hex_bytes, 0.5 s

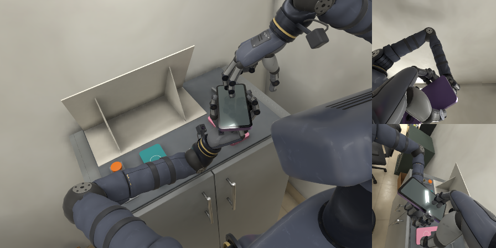R 101 431 505, 1 100 1, -100 1 1, 77, tips 15 1 124, 24 93 125, 6 93 125, -10 40 66, -22 39 59. L 55 455 504, 0 -100 9, -100 0 1, 65, tips 16 -7 124, 23 -87 126, 6 -87 125, -10 -43 56, -22 -42 51. Base. Camera 739, -9 72 69, 99 12 0

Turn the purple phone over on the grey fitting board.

9FE6534E980080080032280080080080080080080080080080080080080080080095C8C7896699A6E7DD7AD800800800800800800800800800800800800800800800800800800
